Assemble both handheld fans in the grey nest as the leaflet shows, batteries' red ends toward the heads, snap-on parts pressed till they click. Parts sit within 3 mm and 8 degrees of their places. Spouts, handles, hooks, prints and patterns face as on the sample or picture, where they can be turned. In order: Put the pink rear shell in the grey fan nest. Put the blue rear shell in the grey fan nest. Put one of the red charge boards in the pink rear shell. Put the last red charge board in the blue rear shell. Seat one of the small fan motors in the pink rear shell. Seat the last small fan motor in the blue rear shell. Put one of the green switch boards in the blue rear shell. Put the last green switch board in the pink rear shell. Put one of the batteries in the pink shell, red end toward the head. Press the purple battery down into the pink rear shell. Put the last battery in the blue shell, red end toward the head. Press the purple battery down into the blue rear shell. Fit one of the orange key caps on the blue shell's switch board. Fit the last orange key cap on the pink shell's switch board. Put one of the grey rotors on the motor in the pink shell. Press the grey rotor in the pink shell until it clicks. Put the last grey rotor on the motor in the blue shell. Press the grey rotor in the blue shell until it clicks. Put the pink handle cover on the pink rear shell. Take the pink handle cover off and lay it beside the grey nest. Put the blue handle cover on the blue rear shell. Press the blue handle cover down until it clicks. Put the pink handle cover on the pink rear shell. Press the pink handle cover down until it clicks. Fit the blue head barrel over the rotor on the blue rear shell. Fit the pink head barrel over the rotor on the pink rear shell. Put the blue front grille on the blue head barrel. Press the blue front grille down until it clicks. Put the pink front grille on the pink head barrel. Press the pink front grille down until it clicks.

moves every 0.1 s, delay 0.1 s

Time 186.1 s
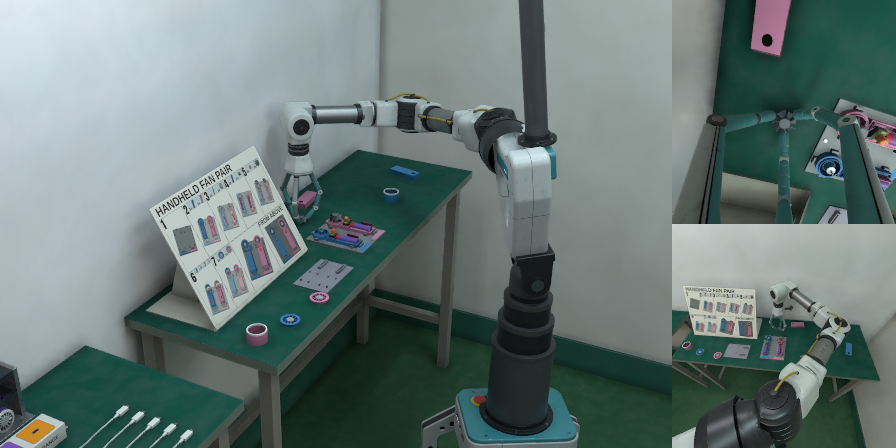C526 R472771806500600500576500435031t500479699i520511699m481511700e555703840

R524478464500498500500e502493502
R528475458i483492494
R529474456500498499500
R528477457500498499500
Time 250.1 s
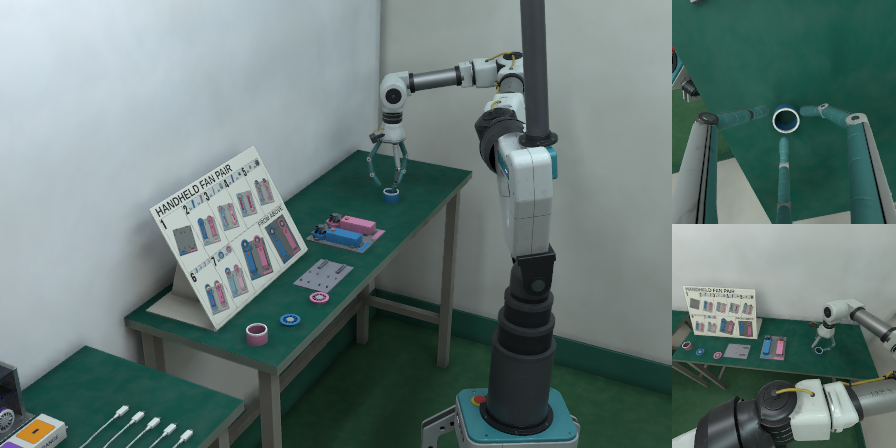C526 R540762847500600499477500597055t500466700i530517699m471517699e629675850

R503503502
R501502500
hold
hold
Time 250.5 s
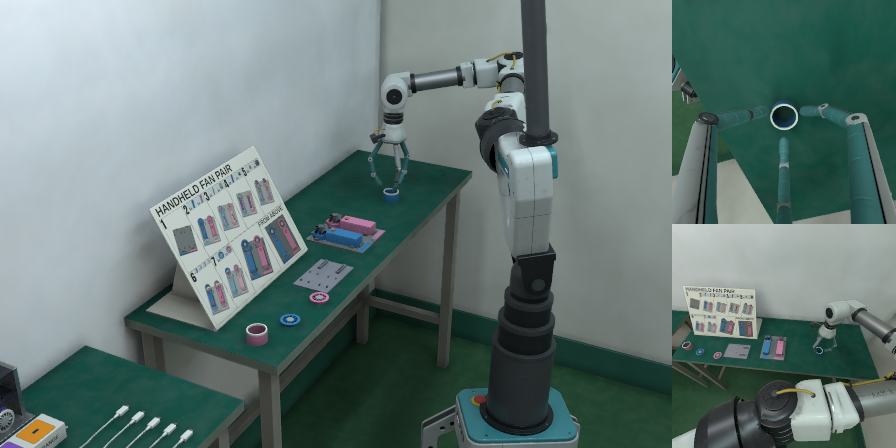C526 R541763848500600500477500597055t500466700i530517699m471517699e629675850

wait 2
R501502499
R501505499
R501511499
R501515499
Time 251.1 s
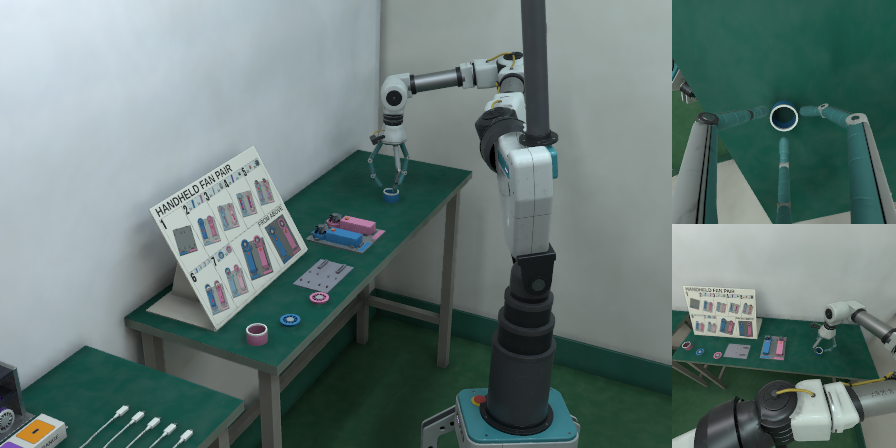C526 R541765848500600500477500597055t500466700i530517699m471517699e629675850

R501514499
R501511499
R501506499
hold
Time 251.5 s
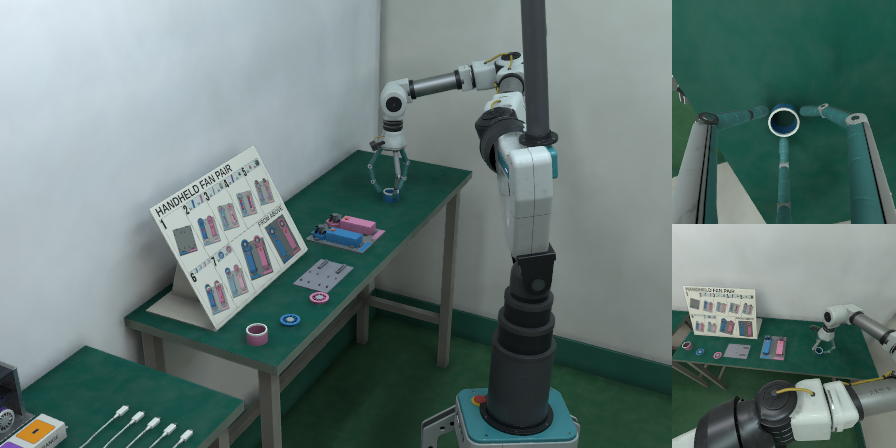C526 R541769848500600500477500597055t500466700i530517699m471517699e628675850

hold
Rt500503500i498499500m502499500
Rt500505500i496498500m504498500
Rt500505500i496498500
Rt500505500i496498500m503498500
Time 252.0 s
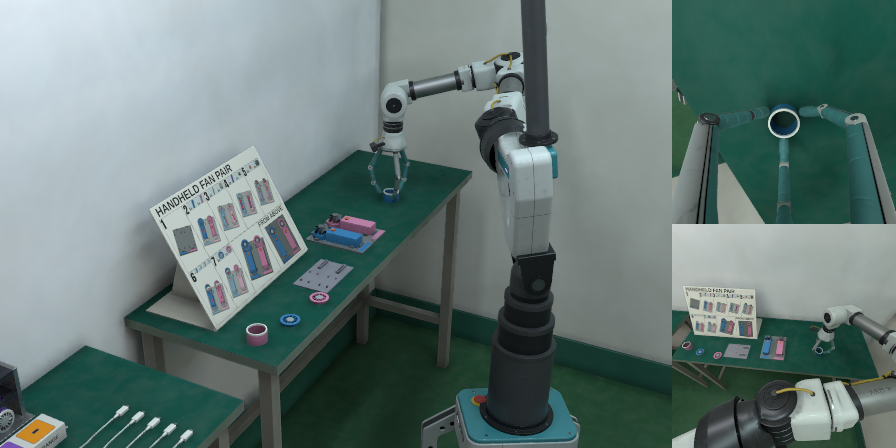C526 R541769848500600500477500597048t500470700i527516699m474516699e628675850

Rt500505500i496498500m503498500
Rt500501500i501500500m499500500
Rt500508497i490493497m510494497
Rt500517494i479487493m522487493
Rt500524492i470482489m530482489
